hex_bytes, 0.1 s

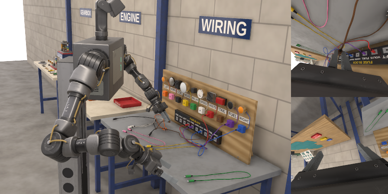R 116 632 1152, 82 57 11, -14 0 99, 110. L 168 734 2051, 55 73 -39, 58 1 82, 11. Base. Camera 865, 1 27 96, 100 -3 0

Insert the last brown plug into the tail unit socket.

8008008008008008000006EF8018787697F8768FF2800800800
